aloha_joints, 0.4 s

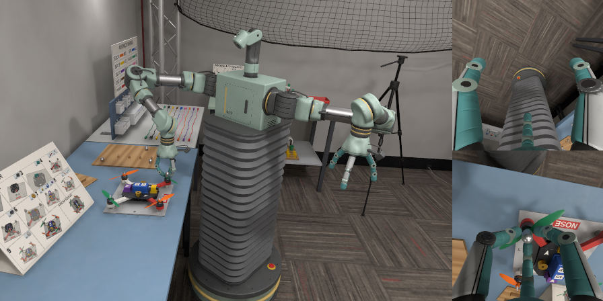R joints 101 33 -130 126 -123 67 -123, 372 -164 81, 0 0 -100, 94 33 0, 25, tips 0 -20 146, 18 10 147, -17 10 147. L joints 93 110 -71 114 -138 143 -43, 204 579 304, 0 0 -100, 99 15 0, 142, tips 0 82 147, 71 -41 147, -71 -41 147. Torso joints 411. Base. Camera 1245 873 810, -71 -57 -41, -65 76 6
[1.624, 1.923, -1.235, 1.983, -2.410, 2.496, -0.747, 1.00, 0.000, 0.082, 0.147, 0.071, -0.041, 0.147, -0.071, -0.041, 0.147, 1.756, 0.578, -2.272, 2.205, -2.139, 1.170, -2.153, 0.17, 0.000, -0.020, 0.146, 0.018, 0.010, 0.147, -0.017, 0.010, 0.147, 0.411, 0.000, 0.000, 0.000]

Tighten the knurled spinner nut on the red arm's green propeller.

[1.624, 1.923, -1.235, 1.983, -2.410, 2.496, -0.746, 1.00, 0.000, 0.082, 0.147, 0.071, -0.041, 0.147, -0.071, -0.041, 0.147, 1.819, 0.527, -2.364, 2.203, -2.095, 1.065, -2.638, 0.01, 0.000, -0.013, 0.147, 0.011, 0.007, 0.147, -0.014, 0.009, 0.146, 0.411, 0.000, 0.000, 0.000]
